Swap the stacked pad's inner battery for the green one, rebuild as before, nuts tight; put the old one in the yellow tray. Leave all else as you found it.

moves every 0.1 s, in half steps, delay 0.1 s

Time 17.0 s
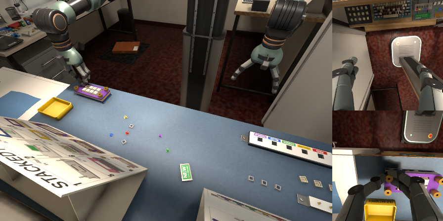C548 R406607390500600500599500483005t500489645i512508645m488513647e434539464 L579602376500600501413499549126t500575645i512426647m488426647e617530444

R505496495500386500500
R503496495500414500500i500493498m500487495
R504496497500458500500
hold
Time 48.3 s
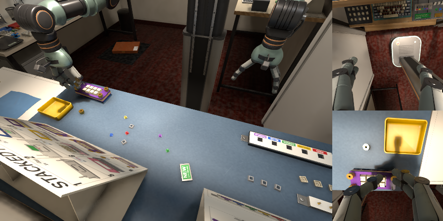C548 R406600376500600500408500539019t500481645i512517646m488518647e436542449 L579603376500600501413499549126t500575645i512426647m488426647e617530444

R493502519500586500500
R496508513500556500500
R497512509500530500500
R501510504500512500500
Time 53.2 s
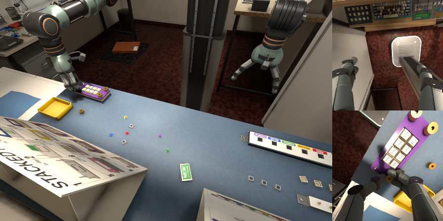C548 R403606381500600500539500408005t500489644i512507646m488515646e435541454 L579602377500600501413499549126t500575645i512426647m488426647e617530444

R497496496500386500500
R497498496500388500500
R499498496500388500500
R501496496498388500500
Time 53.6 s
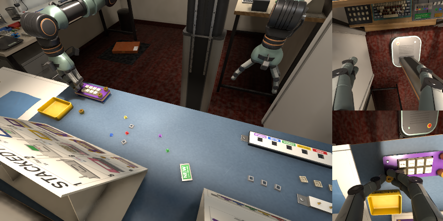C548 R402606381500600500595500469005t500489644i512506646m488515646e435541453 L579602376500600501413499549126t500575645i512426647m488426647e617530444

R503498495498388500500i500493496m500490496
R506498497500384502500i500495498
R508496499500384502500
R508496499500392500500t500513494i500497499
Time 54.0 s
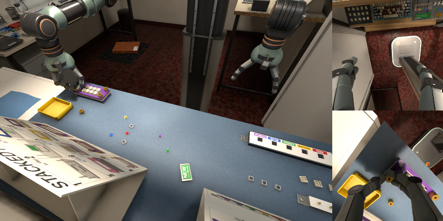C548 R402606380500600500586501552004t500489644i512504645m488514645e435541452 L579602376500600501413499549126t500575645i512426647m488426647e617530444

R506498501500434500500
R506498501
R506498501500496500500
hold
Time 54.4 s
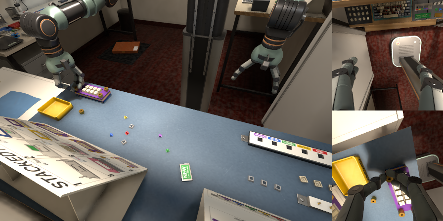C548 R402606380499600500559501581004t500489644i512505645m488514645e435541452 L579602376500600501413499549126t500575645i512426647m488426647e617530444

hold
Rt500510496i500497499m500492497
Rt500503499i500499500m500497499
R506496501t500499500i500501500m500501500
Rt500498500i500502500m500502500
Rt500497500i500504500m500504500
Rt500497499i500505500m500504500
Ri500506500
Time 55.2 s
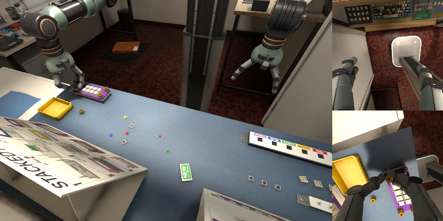C548 R402606380499600500558501581008t500486645i512505645m488517646e435541452 L579602376500600501413499549126t500575645i512426647m488426647e617530444

Ri500506501m500501500
R504498501500504498500i500505501m500497500
R504494501500512500500m500496500
R502490502500528500500i500501500
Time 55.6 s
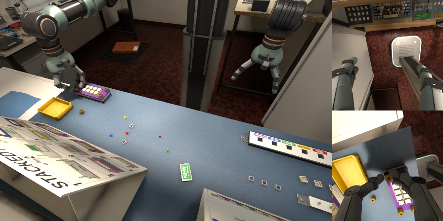C548 R403606380500600500559500581014t500484644i512511646m488519646e435541452 L579602376500600501413499549126t500575645i512426647m488426647e617530444

R500492502500562500500t500499501i500502500
R499494504500594500500i500501500
R499496506500608500500t500499501i500504501m500501501
R499496506500610500500t500499501i500504501m500502501
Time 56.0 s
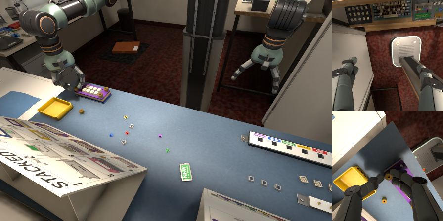C548 R403605380500600500588500548014t500483645i512513646m488516646e435541453 L579603376500600501413499549126t500575645i512426647m488426647e617530444

R501498504500612500500t500499501i500504501
R501498504500614498500t500499500
R503498504500612498500t500499500i500502500m500501500
R503498504500612500500
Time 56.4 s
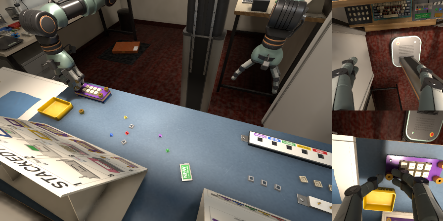C548 R403604381500600500594500467018t500482646i512517647m488517647e434541453 L579603376500600501413499549126t500575645i512426647m488426647e617530444

R505498503500612500500
R505498503500612500500
R504498501500610500500
R504498501500610500500
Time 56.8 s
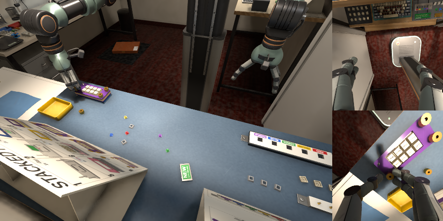C548 R403604381500600500538500407020t500481645i512518647m488518647e434541454 L579602376500600501413499549126t500575645i512426647m488426647e617530444

R504498499500610500500
R504498499500610500500
R504498499500612500500
R504498499498610500500
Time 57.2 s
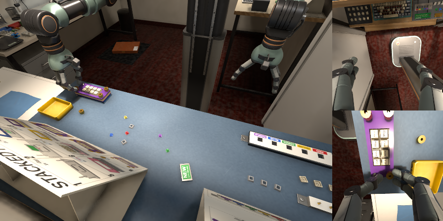C548 R404604381500600500456500410020t500481645i512518647m488518647e435541454 L579602376500600501413499549126t500575645i512426647m488426647e617530444

R504498499498612500500
R502498500500612500500
R502498498500612500500
R501500496500610500500
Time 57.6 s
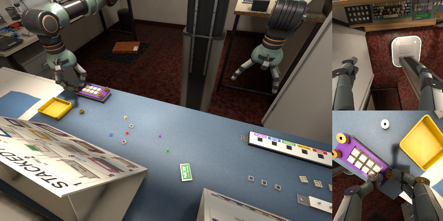C548 R404604381500600500404500473020t500481645i512518647m488518647e435541454 L579602376500600501413499549126t500575645i512426647m488426647e617530444

R502500498500612498500
R500498498500614498500
R498500498500612500500
R500502498500602500500
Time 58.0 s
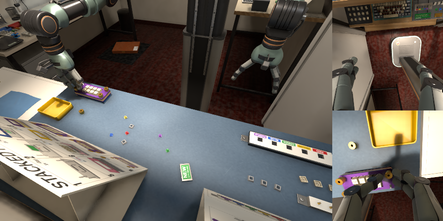C548 R404604380500600500416500554020t500481645i512518647m488518647e435541453 L579603376500600501413499549126t500575645i512426647m488426647e617530444

R500506500500566500500
R500508502500522500500
hold
hold
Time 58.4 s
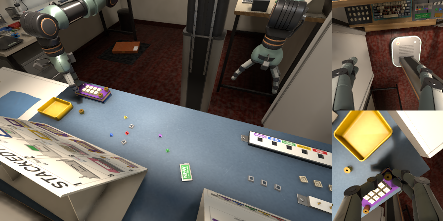C548 R404606380500600500452500588020t500481645i512518647m488518647e436542452 L579603376500600501413499549126t500575645i512426647m488426647e617530444

hold
Rt500505500i500495500m500495500
hold
Rt500505500i500495500m500495500
Rt500499500i500495500m500495500
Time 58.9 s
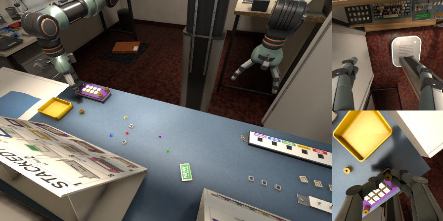C548 R404606380500600500452500588013t500484646i512514647m488514647e436542452 L579602376500600501413499549126t500575645i512426647m488426647e617530444

Rt500499500i500495500m500495500
Ri500499500m500495500
Rm500494500
Rm500494500
Rt500505499i500496499m500497499
Rt500510496i500492497m500494496
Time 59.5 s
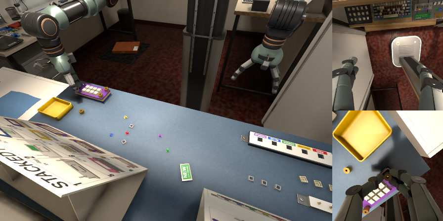C548 R404606380500600500452500588010t500483646i512513647m488508648e436542452 L579602376500600501413499549126t500575645i512426647m488426647e617530444

Ri500492497
Rt500510496i500491497m500493496
R502498500500474502500t500510496m500493497
R504498501500428502500
R505498503500398500500i500491496
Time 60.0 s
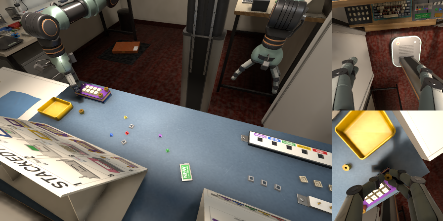C548 R404606380500600500439500579007t500486645i512512647m488508646e436542452 L579602376500600501413499549126t500575645i512426647m488426647e617530444

R503498504500388500500i500490496
R503498504500386500500t500510496i500488495m500492497
R503498506500386500500t500509496i500490496m500494497
R503498506500386500500t500510496i500488495m500493497
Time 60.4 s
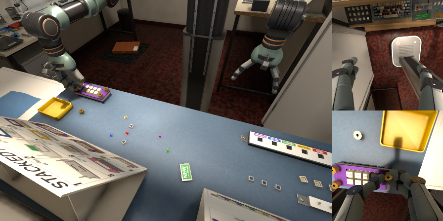C548 R404606380500600500400500508007t500486645i512512647m488507646e436542453 L579602376500600501413499549126t500575645i512426647m488426647e617530444

R503498506500386500500t500512495i500487495m500492497
R503498506500384500500t500513494i500486494m500490496
R503498506500384500500
R501498504502386500500i500485494
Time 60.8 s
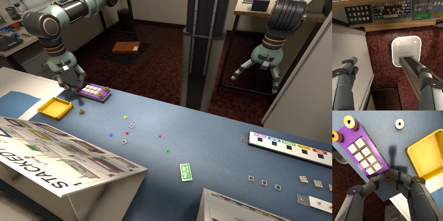C548 R404606381500600499429499429006t500486645i512512647m488507646e436541454 L579602376500600501413499549126t500575645i512426647m488426647e617530444

R501498504502386500500
R500498502500386500500
R498498502500386500500
R498498502500388500500
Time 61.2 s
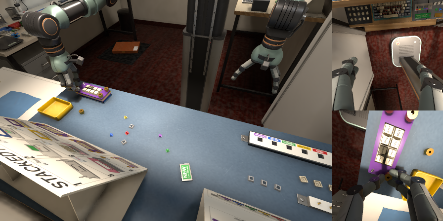C548 R403606381500600500508500400005t500487645i512512647m488506646e435541454 L579602376500600501413499549126t500575645i512426647m488426647e617530444

R498498502500386502500
R498498500500388502500i500485493m500493497
R498496500500386502500
R498496500500386500500
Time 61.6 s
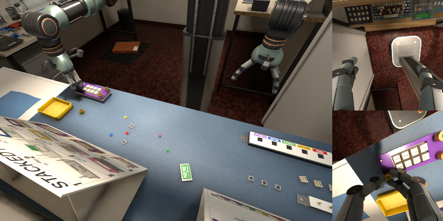C548 R403606381500600500580500440004t500487644i512512647m488505646e435541453 L579603376500600501413499549126t500575645i512426647m488426647e617530444

R496498499500386500500
R498498498500388502500
R499496496498384502500
R499496496498386502500
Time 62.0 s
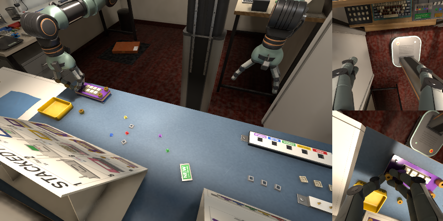C548 R403606380500600500598500522004t500487644i512511647m488505646e435541453 L579603376500600501413499549126t500575645i512426647m488426647e617530444

R499496496500386500500
R500496498500414500500
R500498500498458500500i500484493m500494498
hold
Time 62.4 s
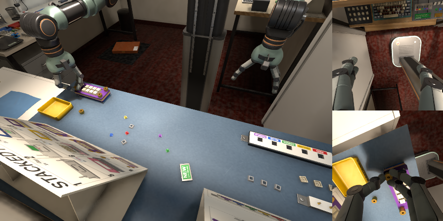C548 R403606380500600500560500580004t500487644i512511647m488505646e435541452 L579603376500600501413499549126t500575645i512426647m488426647e617530444

hold
Rt500509496i500488495m500496498
R500496500t500503499i500496499m500498499
Rt500499500i500501500m500501500
Rt500498500i500502500m500502500
Rt500497500i500503500m500503500
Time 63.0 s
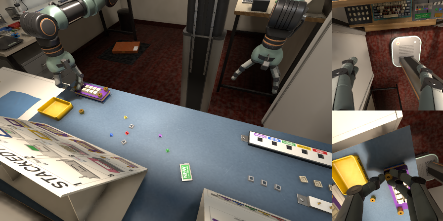C548 R403606380500600500559500581006t500486645i512513647m488506646e435541452 L579603376500600501413499549126t500575645i512426647m488426647e617530444

Rt500496500i500503500m500504500
Rt500496500i500504499m500511500
Rt500498501m500513500
Rm500513500
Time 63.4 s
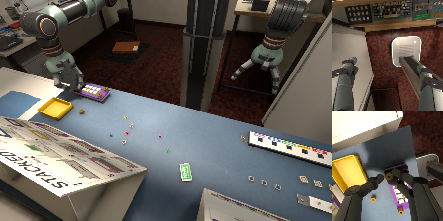C548 R403606379500600499559500581014t500482645i512517647m488510646e435541452 L579603376500600501413499549126t500575645i512426647m488426647e617530444

Rm500505500
Ri500500501m500499500
R502494502500510500500i500499500
R502490502500528500500i500499500
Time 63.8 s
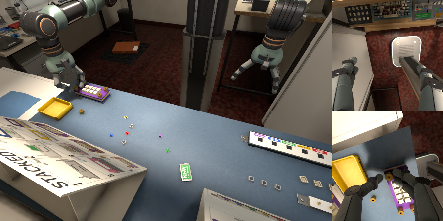C548 R403606380500600499559500581021t500481646i512519646m488521646e435541452 L579602376500600501413499549126t500575645i512426647m488426647e617530444

R500490502500562500500t500499500
R499494504500594500500
R499496504500608500500
R501498504500610500500
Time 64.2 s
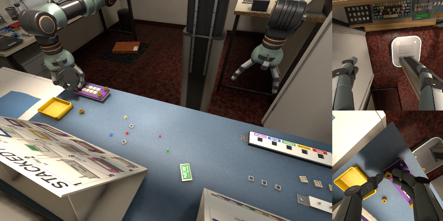C548 R403604380500600499588500548020t500481646i512518647m488518646e434541453 L579603376500600501413499549126t500575645i512426647m488426647e617530444

R501498504500612500500
R503498504500612500500
R503498504500610498500
R503498504500612498500
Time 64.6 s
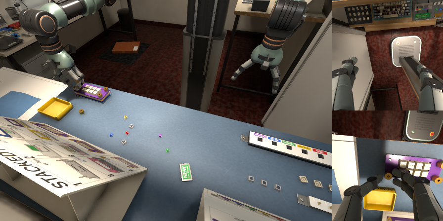C548 R403604381499600500594500467021t500480646i512518647m488518646e434541454 L579602376500600501413499549126t500575645i512426647m488426647e617530444

R503498504500612500500
R505498503500612500500
R504498501500610500500
R504498501500614500500
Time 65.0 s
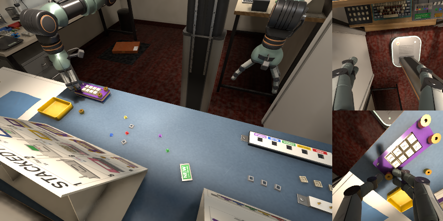C548 R403604381500600500539500408021t500480646i512518647m488518646e434541454 L579602376500600501413499549126t500575645i512426647m488426647e617530444

R504498501500610500500
R504498501500612500500
R504498499500610500500
R504498497498610500500
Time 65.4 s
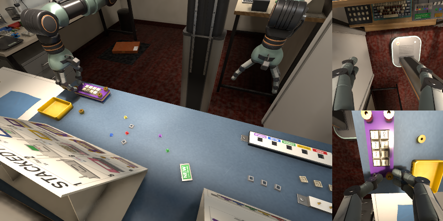C548 R404604381500600500456500410021t500480646i512518647m488518646e435541454 L579602376500600501413499549126t500575645i512426647m488426647e617530444

R504498497498612500500
R504498499500610498500
R502498498500612498500
R500498498500612500500
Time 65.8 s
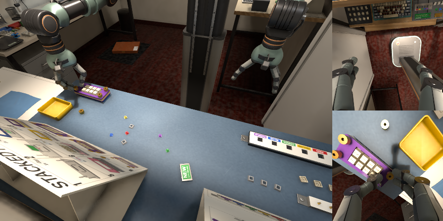C548 R404604381500600500404500473021t500480646i512518647m488518646e435541454 L579602376500600501413499549126t500575645i512426647m488426647e617530444

R500498498500610500500
R500500498500610500500
R500500498500612500500
R500502498500604500500
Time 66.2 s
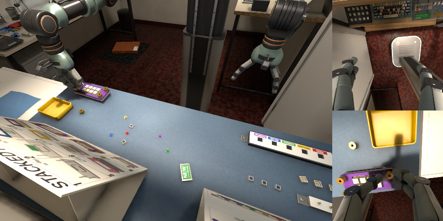C548 R404604380500600500415500553021t500480646i512518647m488518646e435541453 L579602376500600501413499549126t500575645i512426647m488426647e617530444

R500506500500566500500
R502508502500522500500
R502506502
hold
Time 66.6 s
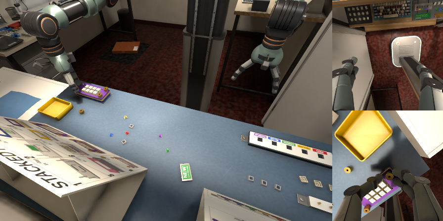C548 R404606380500600500451500587021t500480646i512518647m488518646e436542452 L579602376500600501413499549126t500575645i512426647m488426647e617530444

hold
hold
Rt500506500i500495500m500496500
hold
Rt500506500i500495500m500496500
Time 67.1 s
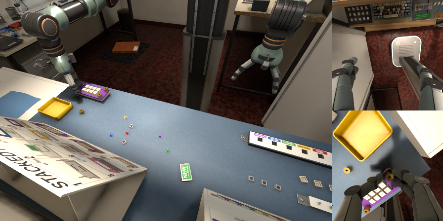C548 R404606380500600500451500587017t500483646i512516647m488517646e436542452 L579602376500600501413499549126t500575645i512426647m488426647e617530444

Rt500506500i500501500m500496501
Rt500506500i500501500m500496501
R502498500t500501499m500495500
Rm500494499
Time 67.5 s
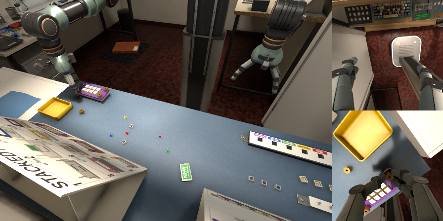C548 R404606380500600500451500587009t500488646i512517647m488513647e436542452 L579602376500600501413499549126t500575645i512426647m488426647e617530444

Rt500505498i500495498m500496498
Rt500511496i500491497m500493497
Rt500513495i500490496m500492496
R502498502500476500500i500491497
R503498504500430500500
R503496504500398500500t500512495
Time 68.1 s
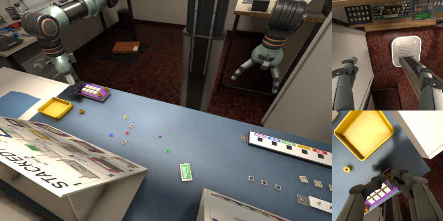C548 R404606380500600500445500584006t500490645i512515646m488511646e436542452 L579603376500600501413499549126t500575645i512426647m488426647e617530444

R503496504500390502500
R503498504498386502500i500490497m500492497
R501498504500386500500
R500496502500386500500i500489496m500491496
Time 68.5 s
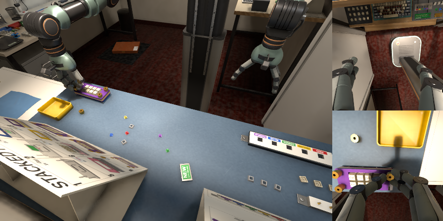C548 R404606380500600500402500518006t500490645i512516647m488511646e436542453 L579602376500600501413499549126t500575645i512426647m488426647e617530444

R500498502500388500500t500512494
R500498502500388500500m500490496
R501496504500384500500t500513494
R500496502500386500500t500514493i500488495m500489495
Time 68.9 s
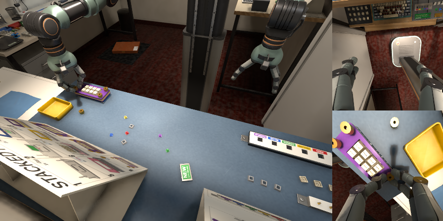C548 R404606381500600500422500437006t500490645i512515647m488511646e435541454 L579602376500600501413499549126t500575645i512426647m488426647e617530444

R500498502500388500500i500487495m500488495
R502498502500386500500
R502496502500388500500
R500496502500388500500
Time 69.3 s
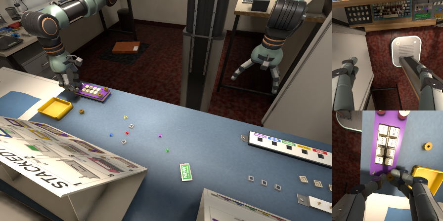C548 R403606381500600500497500400005t500491645i512515646m488511646e435541454 L579602376500600501413499549126t500575645i512426647m488426647e617530444

R500496500500386502500
R500496498500384502500
R502496498500384500500
R502498498500386500500
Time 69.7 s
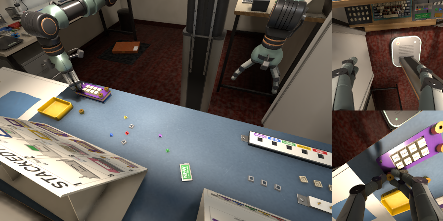C548 R402606381500600500573500432005t500490645i512515646m488511646e435541454 L579602376500600501413499549126t500575645i512426647m488426647e617530444

R502498498500386502500
R502496500500386502500
R502496500500388500500
R502496500500388500500
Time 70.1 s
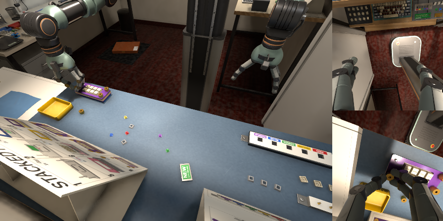C548 R403606380500600500599500512005t500490645i512515646m488511646e435541453 L579603376500600501413499549126t500575645i512426647m488426647e617530444

R502496498500384502500
R502496500500410502500
R502498500500460500500
hold
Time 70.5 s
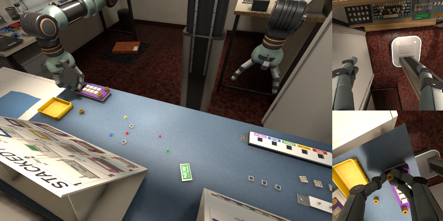C548 R403606380500600500562500578005t500490645i512515646m488511646e435541452 L579603376500600501413499549126t500575645i512426647m488426647e617530444

hold
Rt500511496i500491497m500492497
R500496502t500504499i500497499m500497499
Rt500499500i500501500m500501500
Rt500498500i500502500m500502500
